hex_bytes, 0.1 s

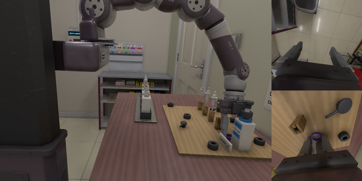R 345 286 533, -5 97 -25, 98 0 -19, 34. L -567 37 990, 0 100 0, -100 0 -1, 94. Base. Camera 310, 1 25 97, 100 -4 0

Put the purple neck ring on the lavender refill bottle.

7E17E174A7E4820737B3A800800800800800800000800800800
